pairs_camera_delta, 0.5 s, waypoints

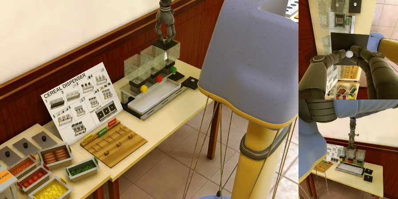R 88 -348 2268, 0 80 60, 76 39 -52, 10, tips 0 -17 175, 15 16 178, -15 16 178. Base. Camera 1522, 1 -80 -60

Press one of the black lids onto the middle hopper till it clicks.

position x=-74 y=+13 z=+28 rotation rx=+0.4 ry=-0.7 rz=-0.2 grip=-10 thumb thumb_x=+0 thumb_y=+16 thumb_z=-8 index index_x=+0 index_y=-14 index_z=-5 middle middle_x=+0 middle_y=-15 middle_z=-6 | base forward=+0 left=+0 turn_left=+0.0
